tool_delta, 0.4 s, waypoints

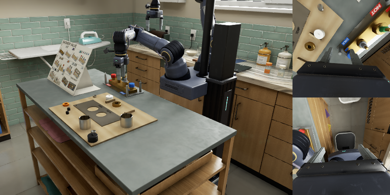R 59 217 1783, 0 100 0, 76 0 65, 110. L -142 441 1384, -1 100 1, 29 -1 96, 57. Base. Camera 563, 0 38 92, 100 -1 0

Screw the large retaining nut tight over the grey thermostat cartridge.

R500500500 L474383514501500434505 B500500500
